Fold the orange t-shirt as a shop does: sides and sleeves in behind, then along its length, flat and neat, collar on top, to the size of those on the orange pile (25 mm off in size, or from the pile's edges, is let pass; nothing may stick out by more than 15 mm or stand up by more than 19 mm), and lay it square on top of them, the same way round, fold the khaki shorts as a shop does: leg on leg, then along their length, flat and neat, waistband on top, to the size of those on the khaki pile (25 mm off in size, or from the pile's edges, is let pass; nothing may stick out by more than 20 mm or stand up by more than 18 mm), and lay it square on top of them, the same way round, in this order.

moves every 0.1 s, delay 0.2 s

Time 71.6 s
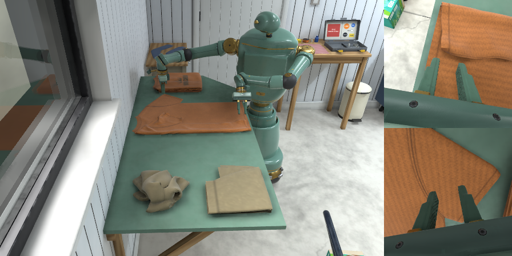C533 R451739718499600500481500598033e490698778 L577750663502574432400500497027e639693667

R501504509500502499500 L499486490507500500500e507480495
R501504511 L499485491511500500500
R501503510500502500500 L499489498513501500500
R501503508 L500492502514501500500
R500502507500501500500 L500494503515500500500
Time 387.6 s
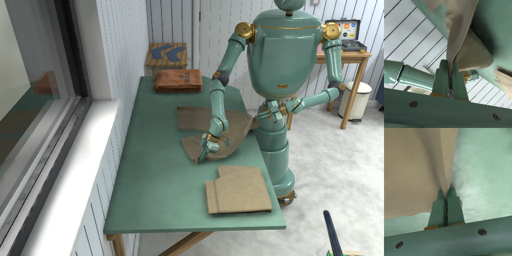C533 R509757561458590486531499405004e538678634 L585725610406534498521554419003e700696644

R494482506500503499500 L501497504495501499500
R493478507500503500500 L502497505496501499500
R493477509501503500500 L503497505496502500500
R493476510 L502496506496502500500
R492475511500502500500 L502496506496502500500
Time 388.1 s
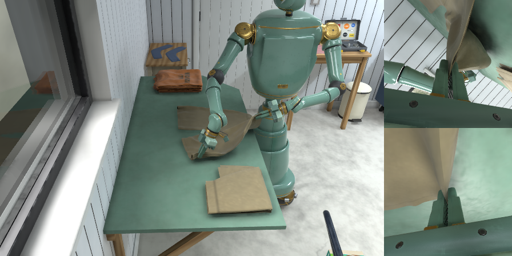C533 R507750563458590487528499404003e531677639 L585724612406535498520549415003e702695644

R492475512500503500500 L502497506496501500500
R492475513500505499500 L501497506495501500500
R492474515500506499500 L501497506495502500500
R491472518500506499500 L501497507495502500500
R491471521500506498500 L501497507495502500500
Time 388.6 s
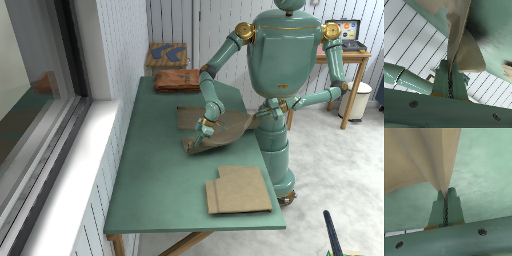C533 R503737569458590489523499403003e520673646 L586722615406535497518542411003e704695644

R490470523500507498500 L501497507495502500500
R490471524500507499500 L501496507494502500500
R491472525500506499500 L501497508494502500500
R492473527501506499500 L501497509495502500500
R492476528501507499500 L501497508495502500500
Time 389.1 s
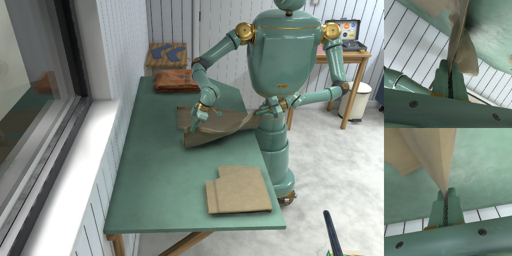C533 R498721580459591492512497401003e509666655 L586721618406535497515533407003e706695644

R492479528500506498500 L501497508495502500500
R493481530499504498500 L501498509494502500500
R494483532498502498500 L501498510493503500500
R494485536498501499500 L501498510493503500500
R495485538498500498500 L501497510493503500500
